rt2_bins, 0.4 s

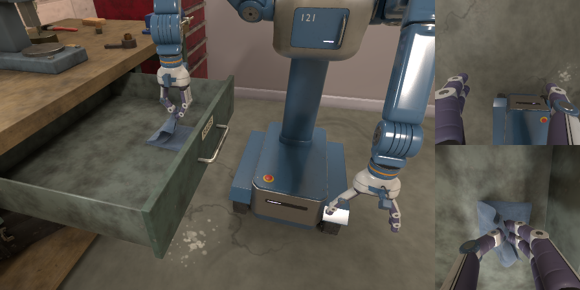R 482 -364 703, 0 0 -100, -1 100 0, 0, tips 0 -9 146, 12 3 147, -12 3 147. L 590 175 538, 5 -1 -100, 1 -100 1, 126, tips 0 75 145, 12 -74 147, -12 -74 147. Camera 1103 -30 1085, -76 -26 -59, -30 95 -3

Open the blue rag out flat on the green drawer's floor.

0 120 86 162 127 129 105 255 128 128 128 128 128 128 128 128 128 128 128 128 128 128 128 0 128 128 128 128 128 128 128 128 128
